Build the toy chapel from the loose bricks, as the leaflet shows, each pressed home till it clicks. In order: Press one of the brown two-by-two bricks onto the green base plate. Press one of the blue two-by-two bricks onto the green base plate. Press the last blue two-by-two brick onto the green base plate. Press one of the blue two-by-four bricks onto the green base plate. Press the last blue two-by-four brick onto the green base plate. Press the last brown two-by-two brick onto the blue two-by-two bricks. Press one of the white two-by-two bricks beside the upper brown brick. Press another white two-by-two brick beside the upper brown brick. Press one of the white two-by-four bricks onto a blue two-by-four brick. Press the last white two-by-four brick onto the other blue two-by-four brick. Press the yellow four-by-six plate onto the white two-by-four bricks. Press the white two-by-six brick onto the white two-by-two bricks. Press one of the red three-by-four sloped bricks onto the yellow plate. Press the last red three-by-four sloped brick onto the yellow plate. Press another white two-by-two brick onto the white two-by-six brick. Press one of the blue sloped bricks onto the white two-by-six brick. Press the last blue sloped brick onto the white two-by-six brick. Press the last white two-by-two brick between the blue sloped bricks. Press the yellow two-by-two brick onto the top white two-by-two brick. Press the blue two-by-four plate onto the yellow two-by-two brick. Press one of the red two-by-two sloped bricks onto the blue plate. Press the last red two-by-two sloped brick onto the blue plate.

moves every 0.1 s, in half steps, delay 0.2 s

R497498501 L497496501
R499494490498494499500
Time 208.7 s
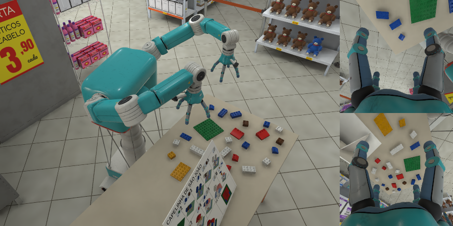C544 R520700460500600500541500591126t500427623i572500623m500572623r428500623e459660422 L569710544499600500458500409126t500573623i573500623m500427623r427500623e537668607

R503490476496486500500
R508484449488472500500
R511480420481456500500
R514474396477446503500
R515472385474438508500e490494497
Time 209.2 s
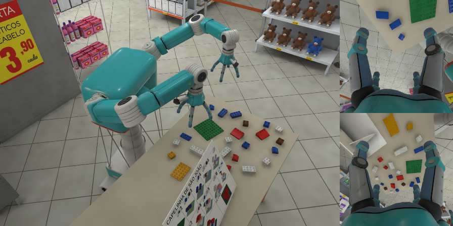C544 R522698452501600494527506596126t500427623i572500623m500572623r428500623e459660421 L569710544499600500458500409126t500573623i573500623m500427623r427500623e537668607

R516472384473436510500e492482505 L499498502
R517468382472436511500e492486505
R516468381472436516500e501498503
R517470379471436520500e506504506
R517472387473440521500e511506509
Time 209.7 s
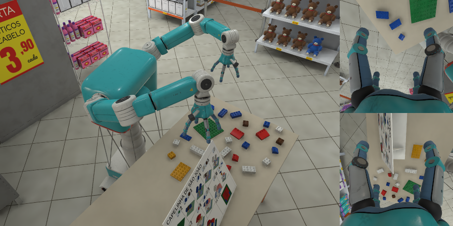C544 R527690420503596471470528591126t500427623i572500623m500572623r428500623e457658420 L569710544499600500458500409126t500573623i573500623m500427623r427500623e537668607

R516474393473444521500e515506509
R512478414477454519500
R507484441485470514500
R504490470491484506500
R502494489496494502500
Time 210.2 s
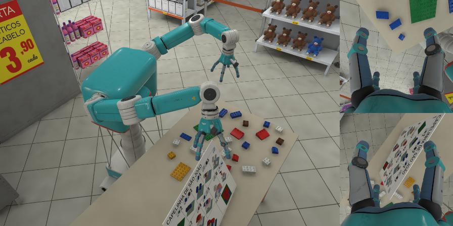C544 R532684392504588452427536559126t500427623i572500623m500572623r428500623e460660423 L569710544499600500458500409126t500573623i573500623m500427623r427500623e537668607

R498496499
hold
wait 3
R498494503
hold
hold
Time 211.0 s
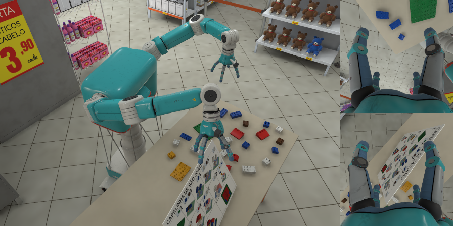C544 R533684390504587450424535555126t500427623i572500623m500572623r428500623e462660424 L569710544499600500458500409126t500573623i573500623m500427623r427500623e537668607

hold
R485496505503502499500
R468496511505506499500
R440500518511510497500
R417506525516516496500
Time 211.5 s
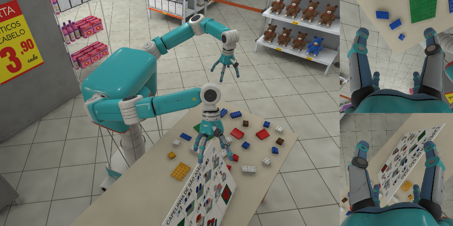C544 R532683390504587451424535555126t500427623i572500623m500572623r428500623e461660423 L570710544499600500458500409126t500573623i573500623m500427623r427500623e537668607

R401510529521520496500e410490444
R394514532523522497500e405488452
R389518536523522497500e398490457
R389522536524522496500e398502460
R390526534524522496500e401514463
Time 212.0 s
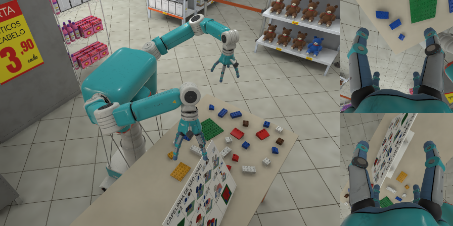C544 R510686397501593464435528570126t500427623i572500623m500572623r428500623e440657409 L569710544499600500458500409126t500573623i573500623m500427623r427500623e537668607

R390526534525522497500e400522468
R390528534525522497500e397528473
R390530534523522497500e397532480
R399530532521520496500
R411528528520518498500
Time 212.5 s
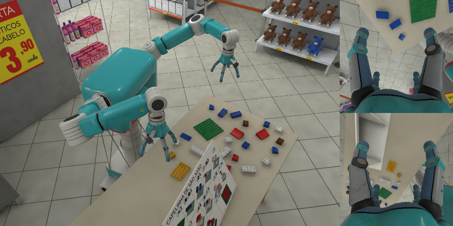C544 R481694406499599485451513586126t500427623i572500623m500572623r428500623e413661399 L569710544499600500458500409126t500573623i573500623m500427623r427500623e537668607

R434522521515514498500
R459512513510508499500
R481504507504504500500
hold
hold
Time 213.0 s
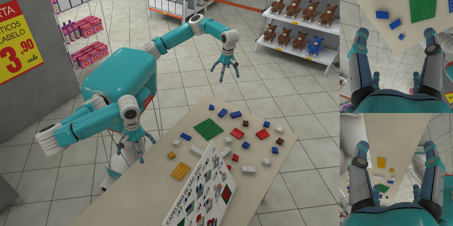C544 R461701412500600500465500593126t500427623i572500623m500572623r428500623e392669397 L569710544499600500458500409126t500573623i573500623m500427623r427500623e537668607

hold
hold
L498498515500498500500
L500498535500494500500
L503496565500490500500
L502496593500484500500
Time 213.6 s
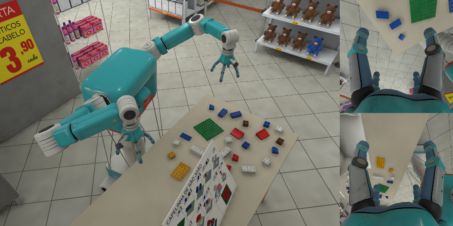C544 R460701412500600500465500594126t500427623i572500623m500572623r428500623e392670397 L569710545499600500458500409126t500573623i573500623m500427623r427500623e537668608

L503498611500482500500
L503498619500480500500
L504498621500480500500
L504498621500480500500
L503498623500480500500
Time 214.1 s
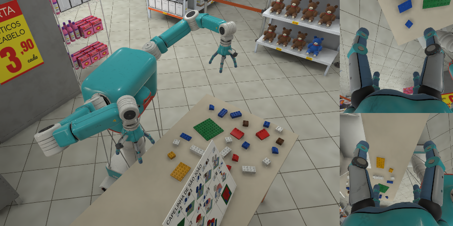C544 R460701412500600500465500594126t500427623i572500623m500572623r428500623e392670397 L570710569499600500472500404126t500573623i573500623m500427623r427500623e530670627

L502498620500480500500
L501498615502480501500
L502498602502482501500
L502498574500488500500
L501498545500494500500
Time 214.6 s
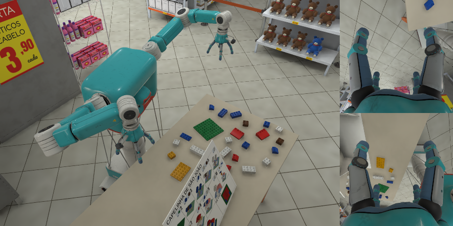C544 R460701412500600500465500594126t500427623i572500623m500572623r428500623e392670397 L571710601499600500490500400126t500573623i573500623m500427623r427500623e517674646

L501496522500496500500
hold
L499498502
hold
B501500499
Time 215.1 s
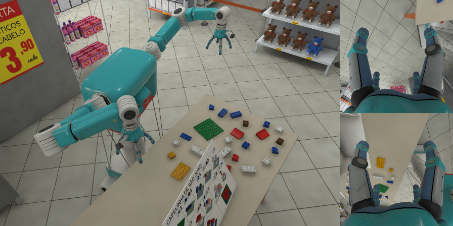C544 R460701412500600500465500594126t500427623i572500623m500572623r428500623e392670397 L571710612499600499497499400126t500573623i573500623m500427623r427500623e512675650

B505500491
B512500476
L503498495 B520499458
R499500497 B527498444
B531497435
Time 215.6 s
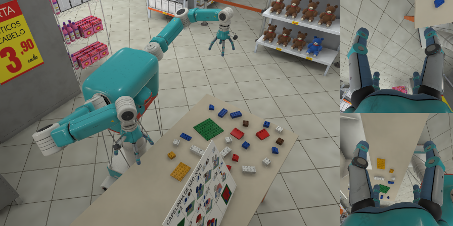C544 R458701410500600500469500595126t500427623i572500623m500572623r428500623e391670397 L577710606499600499493499400126t500573623i573500623m500427623r427500623e517675647

R498498499 L501498498 B534496433
B533495440
B531493451
L497498501 B525492466
L498498503 B518490486
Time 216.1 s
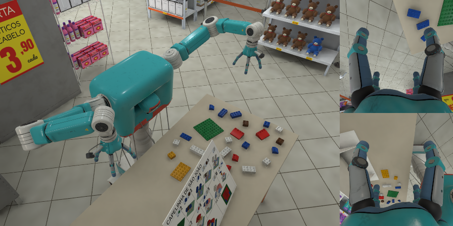C544 R440701398500600500495500600126t500427623i572500623m500572623r428500623e372670404 L606710556499600500467499406126t500573623i573500623m500427623r427500623e558675614

R501496503 L498496508 B509489503
B502488508
B497489495
B494489476
L499498497 B491490458
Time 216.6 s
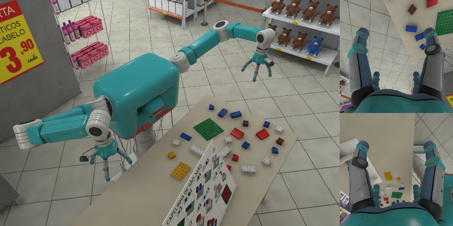C544 R438701395500600500500500600126t500427623i572500623m500572623r428500623e369670405 L612710544499600500462499408126t500573623i573500623m500427623r427500623e571675599

R496498502 L498498499 B489490441
B487489430
R497498501 L499498497 B486488420
L500500496500502500500 B484488408
R497498501 L499498497 B483487400
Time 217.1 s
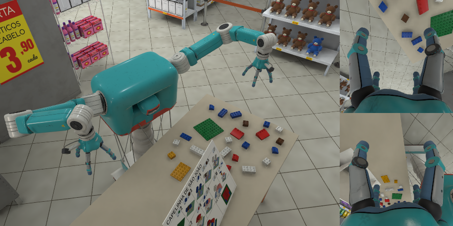C544 R420701402500600500512500599126t500427623i572500623m500572623r428500623e355670418 L610710529499600500451499413126t500573623i573500623m500427623r427500623e575675591

B483485396
B483484392
B483483390
L498498499 B484481393
B485480397
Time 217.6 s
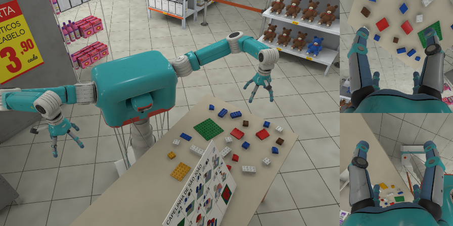C544 R385701423500600500538500593126t500427623i572500623m500572623r428500623e328670454 L602710495499600500429499429126t500573623i573500623m500427623r427500623e585675566

B487478403
B488477408
L502498501 B490476418
L502498501 B491474428
B494473442
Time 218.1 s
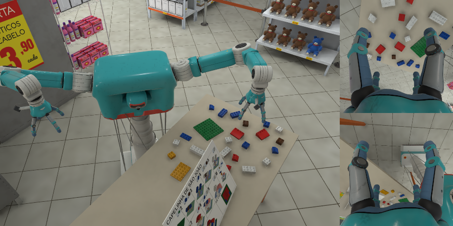C544 R359701449500600500559500581126t500427623i572500623m500572623r428500623e310670494 L587710464499600500414499449126t500573623i573500623m500427623r427500623e588675536

R501498498 L502498501 B496472458
L500498500 B499471477
L504498505500498500500
R500496500
R501498498
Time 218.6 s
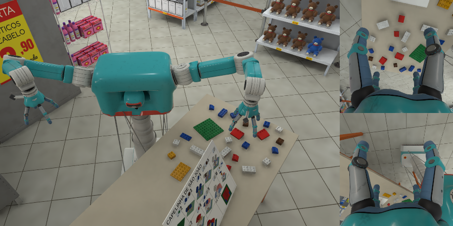C544 R347701463500600500570500571126t500427623i572500623m500572623r428500623e305670517 L576710447499600501408499462126t500573623i573500623m500427623r427500623e586675517

hold
hold
hold
hold
hold
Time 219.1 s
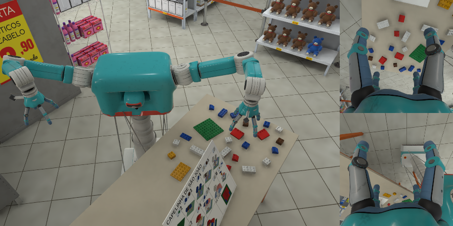C544 R348701461500600500569500572126t500427623i572500623m500572623r428500623e306670517 L577710448499600501408500460126t500573623i573500623m500427623r427500623e586675517

B500500500
Li504500498r496500498
Li511500494r489500494
R500496504 Li516500491r484500491
L499496502i519500488r481500488
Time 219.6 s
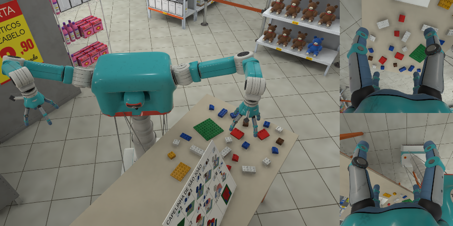C544 R348701461500600500569500572126t500427623i572500623m500572623r428500623e306670516 L577710448499600501409500460126t500573623i574500622m500427623r426500622e586675517

R499498502 L498498499
Li508500494r491500493
Li504500497
hold
L502498501t500496500m500504500
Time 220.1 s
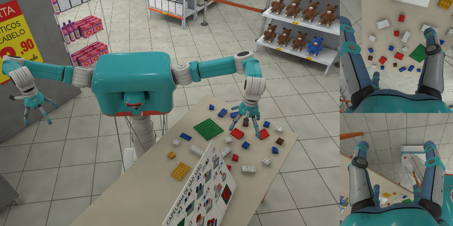C544 R348701461500600500569500572126t500427623i572500623m500572623r428500623e306670516 L577710448499600501409500460126t500573623i594500610m500427623r405500610e586675517

L507504504t500488500m500512500
L516510508500498500500t500488500m500512500
L532522517500494500500t500490500m500511500
L547534523502492501500t500493500m500511500
L553540528502492501500t500495500m500511500
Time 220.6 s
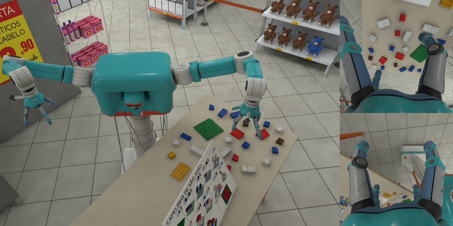C544 R348701461500600500569500572126t500427623i572500623m500572623r428500623e305670517 L579712449499600501409500459109t500561623i596500609m500439624r404500608e586675518

R502498501 L558544528502490501500t500495500m500511500
L558544528502490501500t500494500m500511500
L556544527502490501500t500493500m500511500
L556542527500490500500t500492500m500512500
L556544527501490498500t500492500m500512500
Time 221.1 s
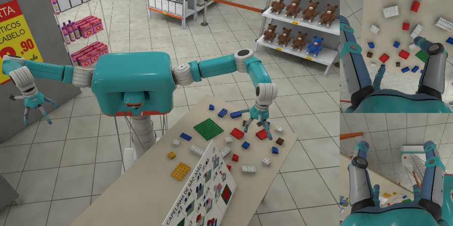C544 R348701461500600500569500572126t500427623i572500623m500572623r428500623e306670517 L593724456498600502413499451084t500552624i596500609m500454624r404500608e588678526

L556544527503492499500t500492500m500512500
L557544525502492501500t500492500m500506500
L556544524502490501500t500488500m500505500
L556544527502490501500t500488500
L556544527502492501500t500491497i499500501m500515495r501500501
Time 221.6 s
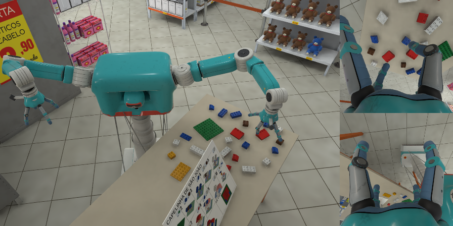C544 R348701461500600500569500572126t500427623i572500623m500572623r428500623e306670517 L608736463497600504417500444057t500540624i596500609m500469624r404500608e589679530

L556544527500492500500t500497499i500500499m500501499r500500501
L556544527500490500500t500498500m500499500
L556542527502490501500
L557544525502490501500i503500497m500497501
L556544524502492501500i503500497r499500499
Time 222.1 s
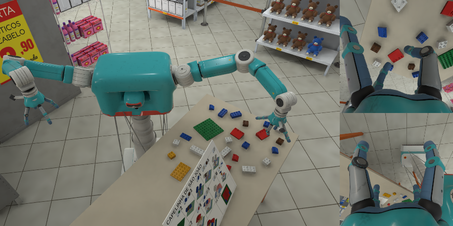C544 R348701462500600500569500572126t500427623i572500623m500572623r428500623e306670517 L623749470496600504423500436042t500529623i594500611m500473622r404500609e590681530

L554542526502492501500r498500498
L554542526500490500500
L554542523501490498500
L548538522501492498500
L535526516500496500500
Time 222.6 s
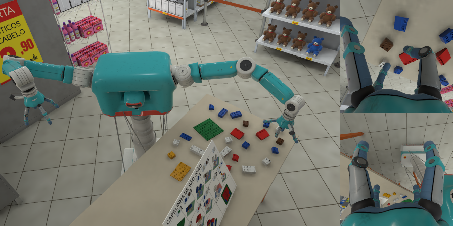C544 R348701462500600500569500572126t500427623i572500623m500572623r428500623e306670517 L638761477494600505429500430043t500528623i593500611m500472623r405500610e590687522

L522516511500496500500e499520474
L510506506
L502498501500500500500
hold
L500498500
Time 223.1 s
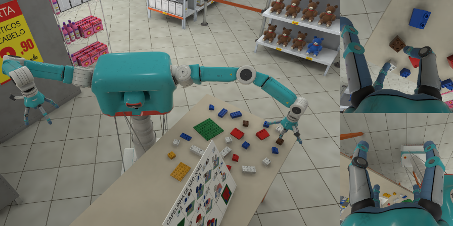C544 R348701461500600500569500572126t500427623i572500623m500572623r428500623e306670517 L645767480494600506432500427043t500528623i593500611m500472623r405500610e590693515

hold
hold
hold
hold
L501496503
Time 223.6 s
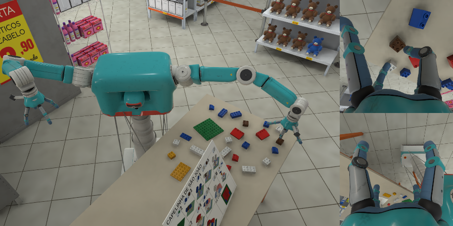C544 R348701461500600500569500572126t500427623i572500623m500572623r428500623e306670517 L645767480494600506431500427043t500528623i593500611m500472623r405500610e590693515

hold
hold
hold
L494518494
L489540487
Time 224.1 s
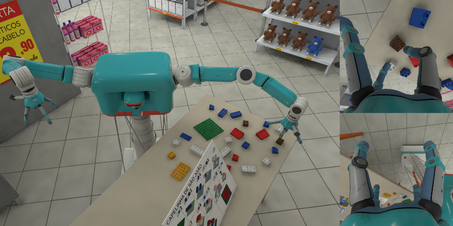C544 R348701462500600500569500572126t500427623i572500623m500572623r428500623e306670517 L645766480494600506431500427043t500528623i593500611m500472623r405500610e590693515

L491546488500502500500
L498536496
L501524503
L500518500t500496500i503500497m500504500
L500510500t500495500
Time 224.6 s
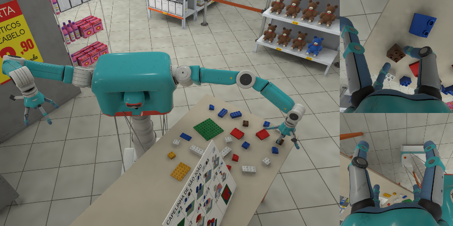C544 R348701461500600500569500572126t500427623i572500623m500572623r428500623e306670517 L644775478494600506431500428043t500528623i593500611m500472623r405500610e590697513

L500506500t500495500m500505500
Lt500495500m500505500
Lt500495500m500505500
Lt500495500m500505500
L499494502t500499500m500501500
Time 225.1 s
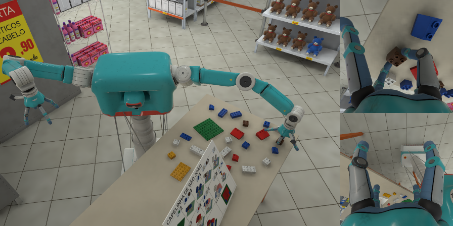C544 R348701462500600500569500572126t500427623i572500623m500572623r428500623e306670517 L644778478494600506431500428031t500522623i593500612m500477623r405500610e590700512

L496480502t500490495i502500498m500515493r500500499
L488464500t500480488i499500500m500529482r502500502
L463446492500504500500t500474483i497500502m500537473r504500504
L433442483500508500500i496500503m500535475r505500504
L404458477500512500500i497500502m500535475r505500504
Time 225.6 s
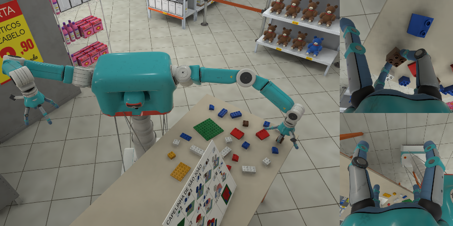C544 R348701461500600500569500572126t500427623i572500623m500572623r428500623e306670517 L642773478494600506431500428025t500519622i590500614m500480622r408500612e590696514

L384482472500514500500r505500503
L374496468499514502500t500476485i499500500
L372498467501514503500
L371498469502516501500r505500503
L371498466500516500500
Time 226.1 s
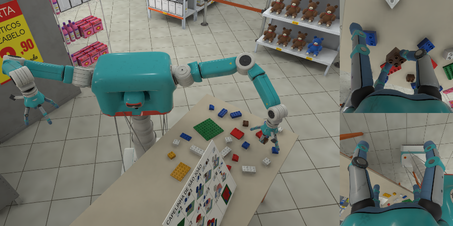C544 R348701462500600500569500572126t500427623i572500623m500572623r428500623e306670517 L617767471495600506423500436025t500518622i583500619m500480622r415500617e590684527

L379498469499514502500r506500503
L390498473501512503500
L418498481502510501500r503500502
L446498489500506500500r504500502
L475498494
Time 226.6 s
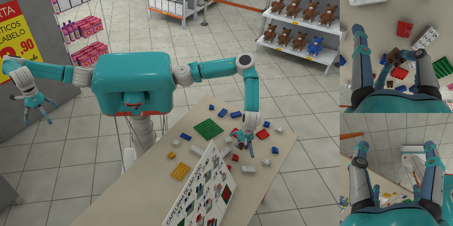C544 R348701462500600500569500572126t500427623i572500623m500572623r428500623e306670517 L582766462496600508415500447025t500518622i581500620m500480622r421500620e590683524

Lr501500500
Lr501500500
hold
hold
B492500500
L499498502 B479500500
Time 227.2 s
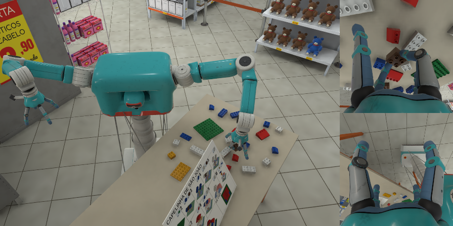C544 R348701462500600500569500572126t500427623i572500623m500572623r428500623e306670517 L578766460496600507414500449025t500518622i581500620m500480622r425500622e589684522

B465500500
B453500499
B445500499
B441500499
B441500499
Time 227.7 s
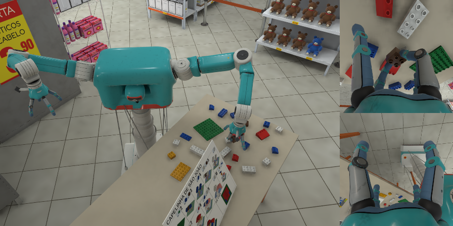C544 R348701478500600500569500572126t500427623i572500623m500572623r428500623e305670530 L577767478496600508414500448025t500518622i581500620m500480622r425500622e589684536

B445500499
B454500499
R500498496 B466500499
B481500499
B495500503
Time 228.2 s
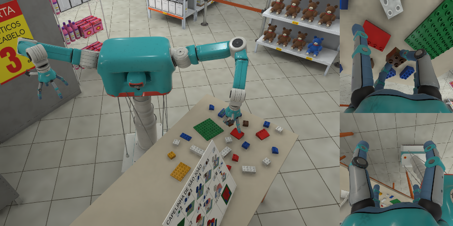C544 R347701506500600500569500572126t500427623i572500623m500572623r428500623e305670559 L577766506496600507414500448025t500518622i581500620m500480622r425500622e589684565

B507501515
B517501533
L503498502 B525502552
R502498497 B532503564
L502500501 B536504569
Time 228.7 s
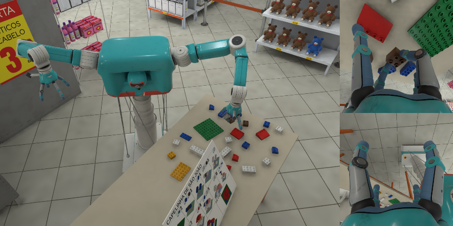C544 R352701499500600500565500576126t500427623i572500623m500572623r428500623e306670555 L581766511495600507417500444025t500518622i581500620m500480622r425500622e589684571

R502498497 B537505567
B534506558
R501498503 B530508541
Lm500536474 B523509520
R496498502 L499496497 B513510502
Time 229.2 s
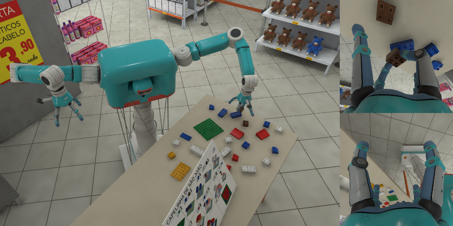C544 R382701458500600500542500591126t500427623i572500623m500572623r428500623e322669501 L599767534493600506436500423025t500518622i581500620m500480622r425500622e590684594

R494496506
L496494502
hold
hold
hold
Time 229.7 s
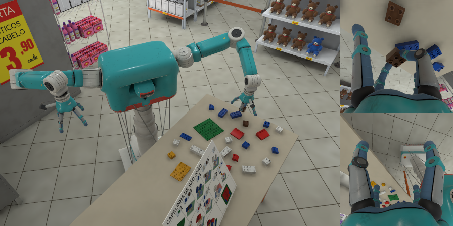C544 R386701452500600500540500592126t500427623i572500623m500572623r428500623e327670489 L601766532493600505438500422025t500518622i581500620m500480622r425500622e591684594

hold
hold
hold
hold
L486498492500502500500 B500500500
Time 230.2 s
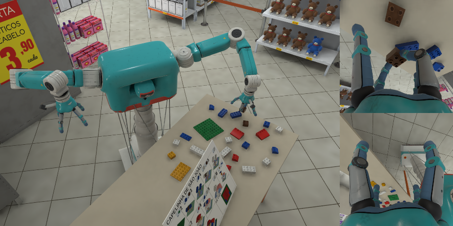C544 R386701452500600500540500592126t500427623i572500623m500572623r428500623e327670489 L601766531493600506438500422025t500518622i581500620m500480622r425500622e591684593

L469498481500504500500
L444498461500510500500
L421496450500514500500
L402496441500516500500
L395500434500516500500
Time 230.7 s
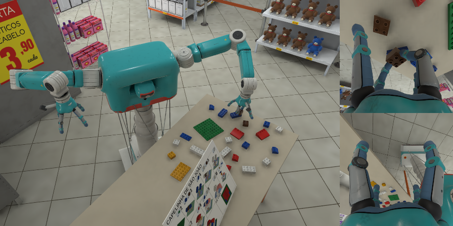C544 R386701452500600500540500592126t500427623i572500623m500572623r428500623e327670489 L593766525493600506433500425025t500518622i581500620m500480622r425500622e592684590

L394500431500516500500e504512416
L393498433499516502500e498512407
L398496436497516501500e490510405
L408498444498516499500
L433500460500510500500
